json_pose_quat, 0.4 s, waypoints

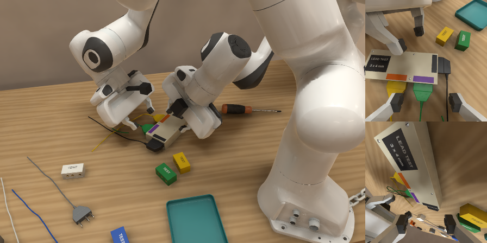R 409 300 84, 50 21 -84, -84 36 -41, 56. L 513 327 69, -68 0 -73, 0 100 0, 70. Camera 82 852 631, 37 -66 -66, -87 -48 0
{"right": {"position": [0.409, 0.300, 0.084], "rotation": [0.275, -0.563, 0.777, -0.062], "gripper": 0.056}, "left": {"position": [0.513, 0.327, 0.069], "rotation": [0.365, -0.002, -0.931, 0.000], "gripper": 0.070}}

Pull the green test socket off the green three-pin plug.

{"right": {"position": [0.404, 0.241, 0.124], "rotation": [0.270, -0.559, 0.781, -0.066]}, "left": {"position": [0.480, 0.355, 0.074], "rotation": [0.335, 0.130, -0.932, 0.048], "gripper": 0.071}}
